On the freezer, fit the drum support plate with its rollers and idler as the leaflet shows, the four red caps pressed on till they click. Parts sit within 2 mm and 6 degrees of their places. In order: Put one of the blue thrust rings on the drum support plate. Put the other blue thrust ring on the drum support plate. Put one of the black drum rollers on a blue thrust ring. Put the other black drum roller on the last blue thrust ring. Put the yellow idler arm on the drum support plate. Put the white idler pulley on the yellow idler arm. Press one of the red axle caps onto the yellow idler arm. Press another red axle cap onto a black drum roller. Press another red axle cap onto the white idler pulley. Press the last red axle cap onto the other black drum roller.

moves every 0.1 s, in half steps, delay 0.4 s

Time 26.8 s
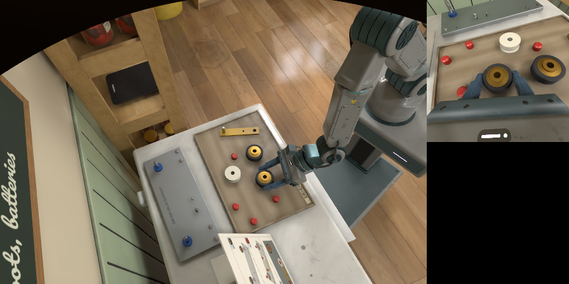C559 R524725342422562488485500599057e577604372

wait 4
R500486500
R497470499
R482456504
R458450510500502500500
R431456518
R413468522500504500500
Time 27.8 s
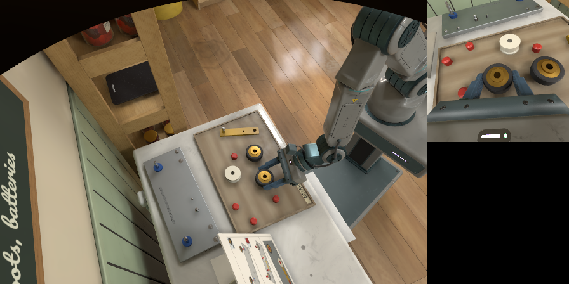C559 R524723342422562488485500599057e578603372

R402480522500504500500
R399486524501504502500
R399490524501506502500
R399490524500506500500
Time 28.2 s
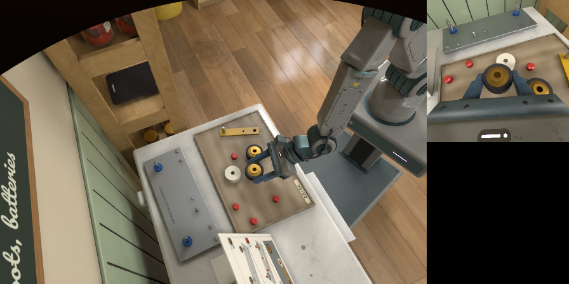C559 R510713345422562489486500599057e582597378

R401490523500506500500
R402490522
R406492521501504502500
R411492523501504502500
